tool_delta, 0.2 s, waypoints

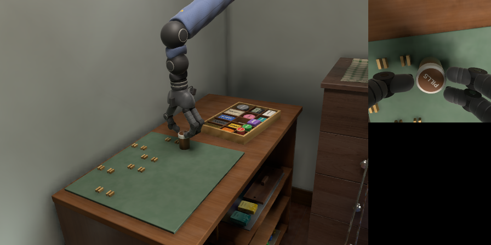R -38 530 1104, 1 100 1, 74 0 -68, 40, tips 0 -32 159, 15 31 160, -15 30 160. Camera 597, -3 40 91, 100 7 0

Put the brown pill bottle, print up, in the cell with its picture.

R500500500500500500495t500505500i500496500m500496500
